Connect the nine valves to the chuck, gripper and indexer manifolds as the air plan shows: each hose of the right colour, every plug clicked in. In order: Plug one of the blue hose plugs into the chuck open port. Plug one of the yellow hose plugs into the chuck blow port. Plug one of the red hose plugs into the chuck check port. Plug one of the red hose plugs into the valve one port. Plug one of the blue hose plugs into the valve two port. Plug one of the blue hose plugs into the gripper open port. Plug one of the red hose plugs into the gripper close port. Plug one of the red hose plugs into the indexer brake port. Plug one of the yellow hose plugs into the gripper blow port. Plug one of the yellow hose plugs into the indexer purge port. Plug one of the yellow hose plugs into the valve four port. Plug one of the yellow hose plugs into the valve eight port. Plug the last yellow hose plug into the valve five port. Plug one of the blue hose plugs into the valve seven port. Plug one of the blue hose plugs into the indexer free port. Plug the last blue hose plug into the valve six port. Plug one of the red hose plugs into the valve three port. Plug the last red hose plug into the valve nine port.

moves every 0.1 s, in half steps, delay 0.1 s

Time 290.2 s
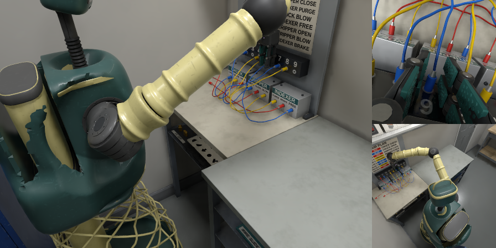C534 R584626554500600500451500587024e549544441

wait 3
R500484500
R497468503
R486452509e490484503
R473444519e486482509
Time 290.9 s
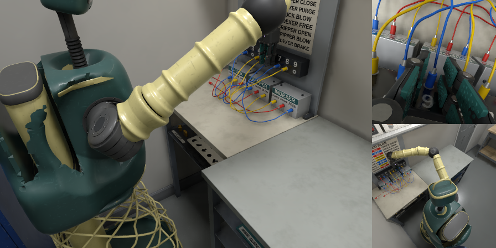C534 R584623554500600500451500587024e549543441

R450440539e475474527
R427442559e464470545
R415450576e460474559
R413464583500496500503e461484569
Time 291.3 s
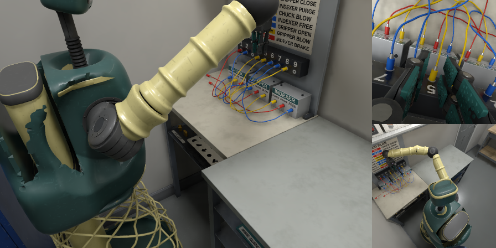C534 R574611562500600500451500587024e543538447

R417482588500480500500e468500576
R418494591500462500507e473514580
R419508595500444500500e479528585
R424522598501430502506e482540588
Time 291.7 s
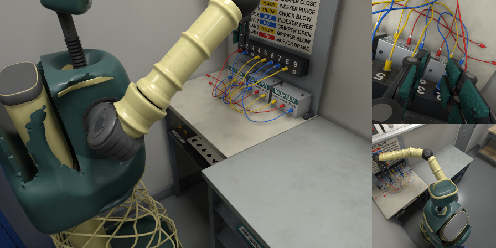C534 R553605583500600500435501576034e535539467

R434536597501422502500e486552586
R441548592500420500506e485560585
R448560588502418499500e485566583
R452568585502416499506e483570579
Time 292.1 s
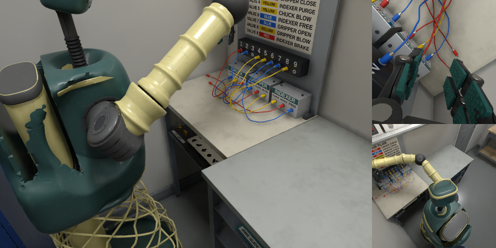C534 R541612601500600499406500535047e532548482

R461578580502416499500e482576575
R467588574502418499504e483580571
R473600567502424499500e483584564
R479606559502432499500e483582558
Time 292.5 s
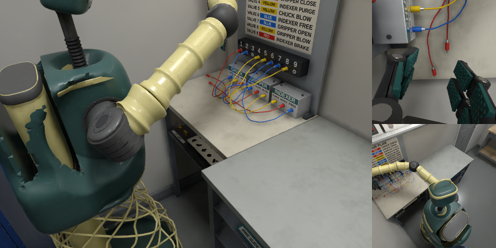C534 R531631621500600499406499466058e526569503

R485606545502446499500e487574544
R491596530502464499500e493560530
R498572513502482499500e500542515
R499548504e506528504
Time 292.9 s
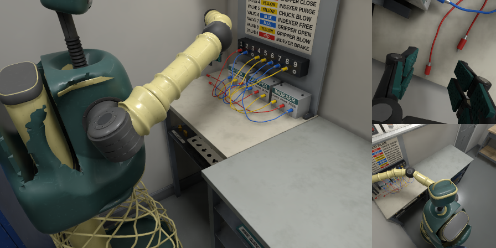C534 R527653629499600499423499436058e524582510

R502524499e504512501
hold
hold
hold
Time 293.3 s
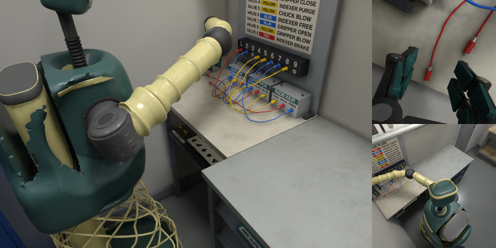C534 R527657630499600500424500435058e524584511

hold
hold
R495512504502502499469
R489524510502506499500
R487536511503510501500
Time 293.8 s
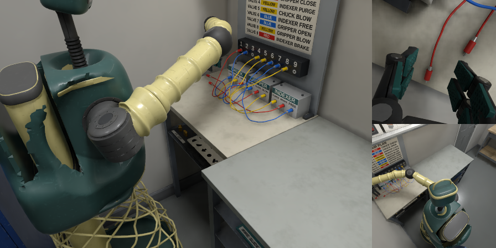C534 R527658630500600501423500436054e524584511

R489542510503512503500
R492540509503508503500
R493534511503504501500
R493526511e495522512
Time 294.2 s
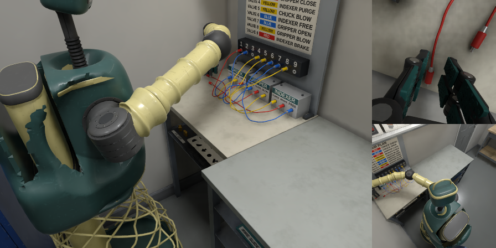C534 R525667632498600503419500442027e523589513

R493522511e495522510
R497520505
R501518502
R500512500
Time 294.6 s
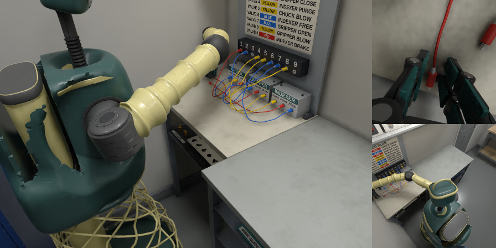C534 R524672634498600503419500442027e522593514

R500506500
R500504500500500500490
R500504500500500500474
R500504500
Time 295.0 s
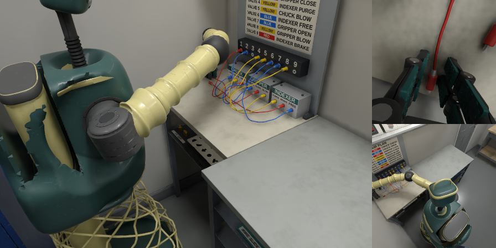C534 R524673634498600503419500442024e522593515

hold
hold
hold
R500490500
R497476497
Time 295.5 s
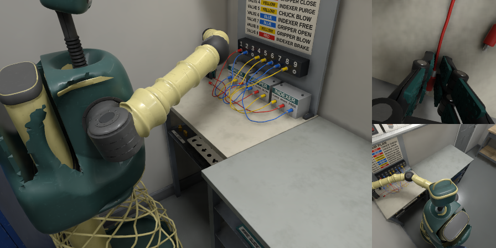C534 R524673634498600503419500442012e522593515

R491458484
R481446468e522454472
R469440449e533440454
R459440431e540430441
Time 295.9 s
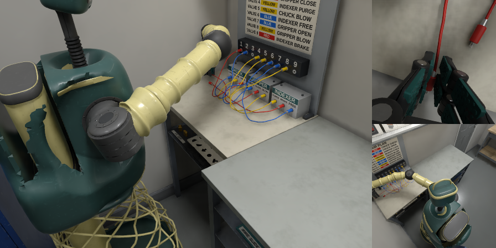C534 R522665631499600503419501442012e525586511

R453440419e539426433
R450444411e536430430
R452446408e532434431
R456446409498504501500e526434431
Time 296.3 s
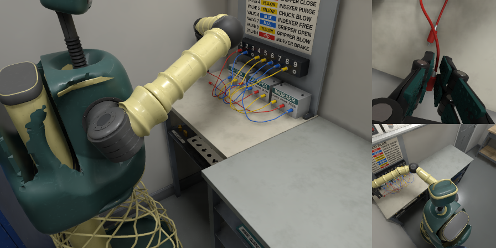C534 R511652612499600504419502442012e535567493

R459448406498520501500e519432429
R461450403497534503500
R467448404497544503500
R474448401499552503500e501424420
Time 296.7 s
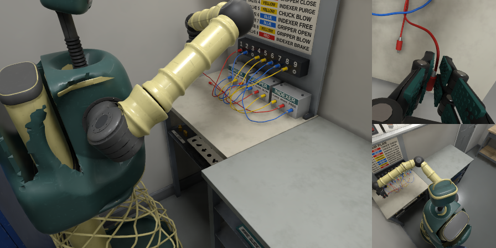C534 R503642594500600504412502453012e538555481

R487448399498558501500e500426414
R502446401499560503500e495428411
R530448411499564503500e494434409
R556452425498566501500e495446413
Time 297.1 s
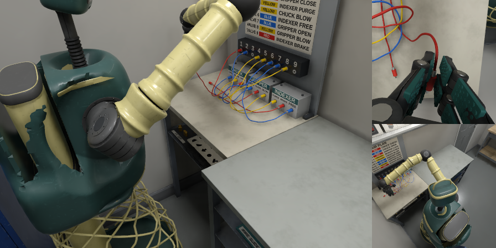C534 R501631573501600504400501493012e537538462

R583464452498568501500e496466436
R603476481498568501500e497480463
R612488508498566501500e497492490
R610496523500562500500e497500509
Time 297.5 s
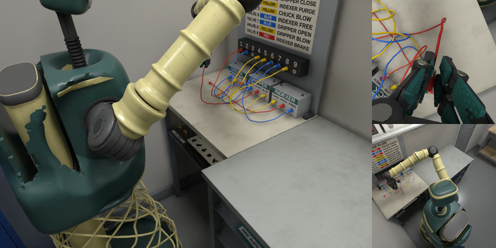C534 R520623563502600503412500547012e537530448

R607502533499558498500e498508526
R605504540501554497500e499514536
R603508545501546497500e500522544
R594508545501538497500e502528546
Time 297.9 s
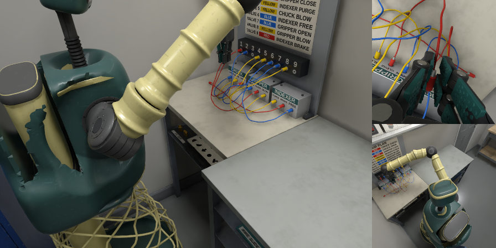C534 R543623570502600502438500579012e537534455

R578508540501524497500
R561508533501510497500
R539506523
R524506515
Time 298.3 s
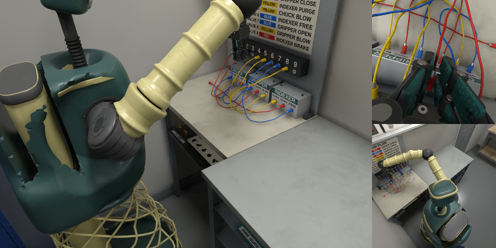C534 R559625578503600502451500587012e538539462

hold
hold
hold
R500498500
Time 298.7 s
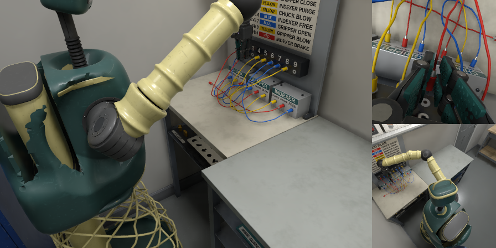C534 R561626579504600502451500587012e538540463

R501500502
R507502508
R514504517498502501500
R518502515e506518517
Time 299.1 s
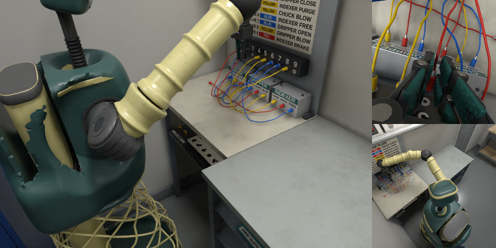C534 R561626580504600502451500587012e538540463

R514502512500500500500
R515500508
R513498506
R511500509
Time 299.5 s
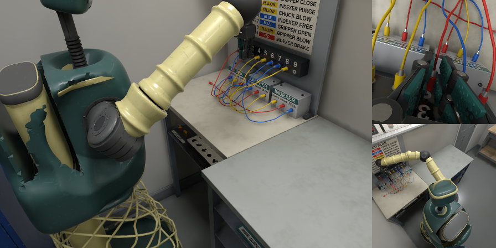C534 R565626582503600501451500587012e539544467

R513498508
R516498510
R518500511
hold
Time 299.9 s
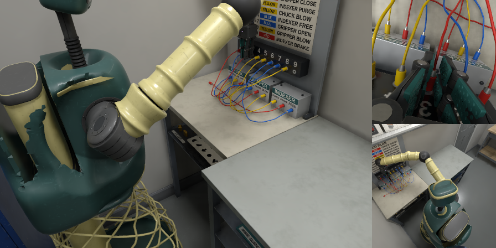C534 R566626583502600500451501587012e539545468

hold
R503500503
R498500501
hold
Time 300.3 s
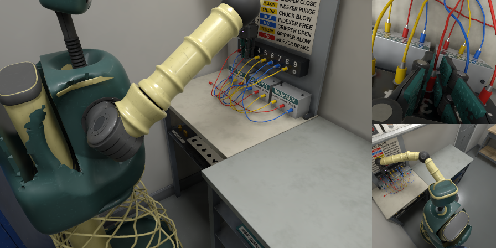C534 R567626584502600501451501587012e539545469

R498498501
R498498501
hold
R498498501500500500512
hold
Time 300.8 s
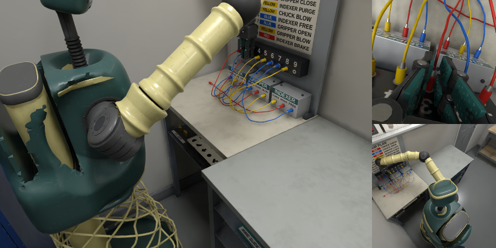C534 R567626584503600501451500587012e539544468

R501500502
hold
hold
hold
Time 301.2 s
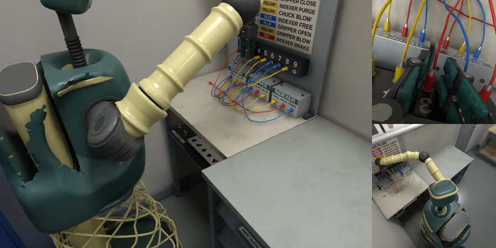C534 R567626584503600501451500587024e539545468

hold
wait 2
R500484500
R497468499
R485450500500490500500e494486494
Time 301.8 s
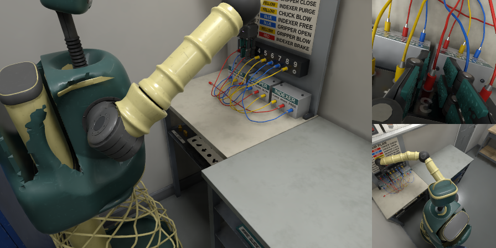C534 R567625584503600501451500587024e538544468

R468442506498478501500e490484495
R438440516498460501500e484480501
R407448526498444501504e482482508
R390474537498430501500e484496522
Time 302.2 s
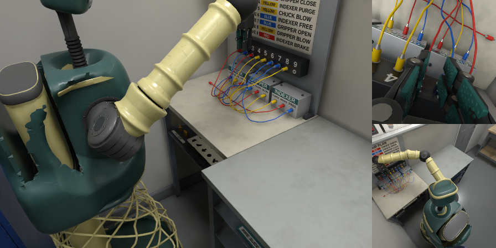C534 R560614585503600501437501578024e536540468

R391506548499422503513e488514535
R404542554499418503500e496536547
R420566553499416503510e504552553
R435584552498418501500e508562556
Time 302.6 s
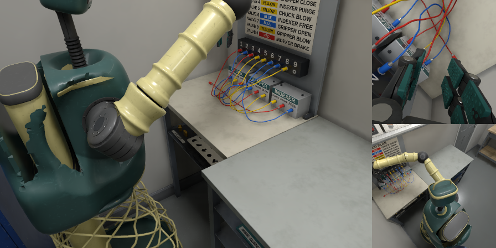C534 R536616596501600501403501525041e534546477

R449596550498418501510e508572558
R460608546498422501500e509578554
R471612541500432500500e507578548
R481608531500448500500e507572540
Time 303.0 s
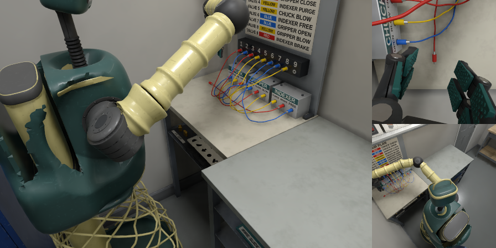C534 R525637607500600500406500466058e535562490

R488596523500464500500e506562532
R494572514502480499500
R498548507
R501522502
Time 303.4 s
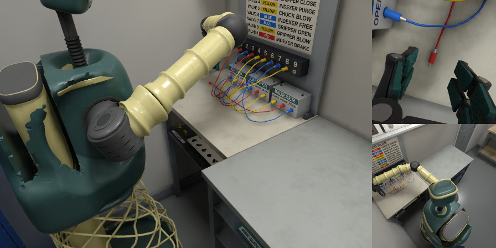C534 R523656611500600499417500445058e535572495

hold
hold
hold
R504510492500502500466
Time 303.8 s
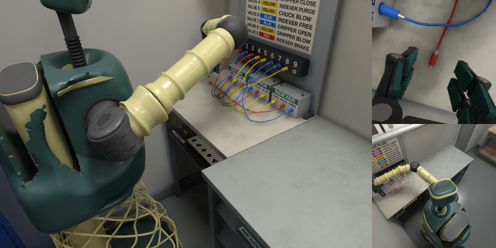C534 R523657611500600500416500445058e535572495

R508524485500504500500
R510540484500506500500
R506550487501506502500e514526498
R502550493499506503500e511530501
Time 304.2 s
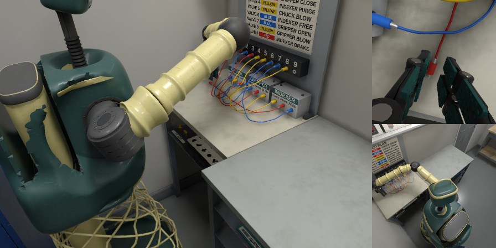C534 R525665608500600500414500448024e538575493

R501542497500504500500e506524504
R500528500
R497520499
R500512500
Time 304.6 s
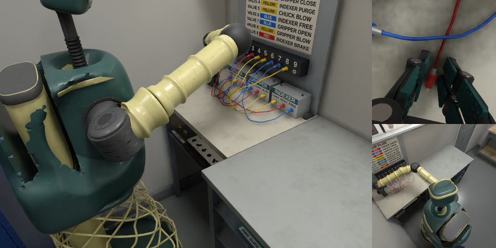C534 R525672608500600500414500450024e539578494

R500508500
hold
hold
R500502500500500500477
hold
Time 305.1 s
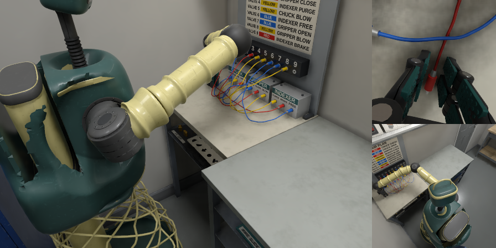C534 R525673608500600500414500450024e539579494

hold
hold
hold
hold
R498490501
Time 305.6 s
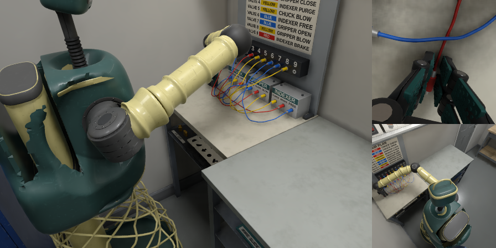C534 R525673608500600500414500450012e539579494

R498474501
R494454496
R489440485e502464480
R477426467e506450467
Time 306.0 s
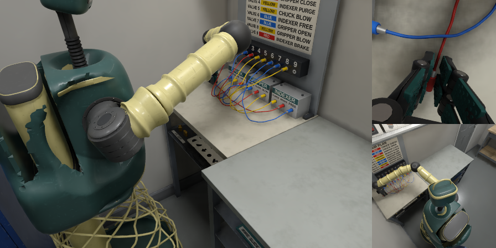C534 R524666607500600500414500450012e538575493

R465420450e509440455
R456418436e509434444
R453424427e508434439
R455430420e508436434
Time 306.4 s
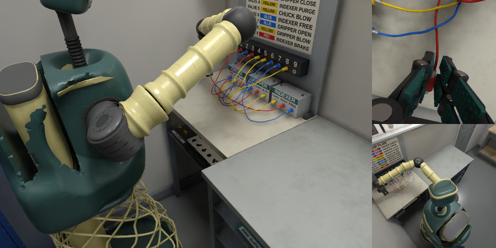C534 R515648594501600501414501450012e540559480

R458434415e508440432
R461436412497502503500e508444428
R464438409496506501500e507448424
R471442404498516501500
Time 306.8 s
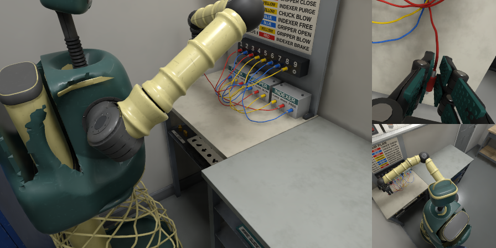C534 R507634575500600501413501451012e542546464

R478446400498526501500
R490448396499534503500e498448404
R500452397499538503500e499454398
R519458395498542501500e497460394
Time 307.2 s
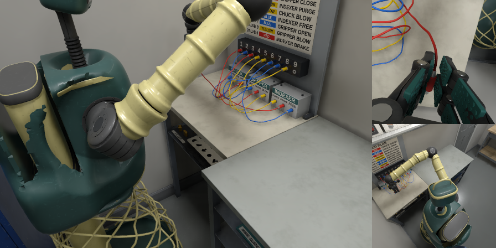C534 R504624556500600501405501469012e542537449

R534464397496546501500e496466390
R554470405496550501500e499476391
R569478415498550501500e499484398
R586488426498552501500e500492408
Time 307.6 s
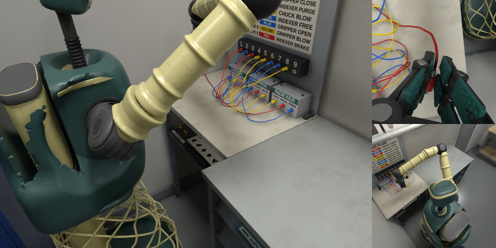C534 R515617533500600500400500508012e541529419

R597494437498552501500e500500420
R604500450498552501500e501504437
R609504459499552498500e503506451
R612508468499552498500e504508467
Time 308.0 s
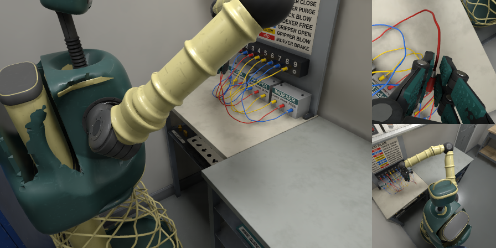C534 R533616522499600500408499540012e542529407

R614512476499550498500e506510479
R617516484497548499500e510514493
R616518490499546498500e511514503
R616520496499542498500e514516510
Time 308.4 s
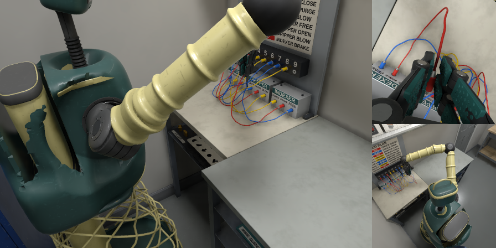C534 R561619517499600500432499573012e544533402

R615520499499536498500e516520518
R611520504499530498500e518522524
R599520508499522498500e519524527
R578516508501512497500e518520524
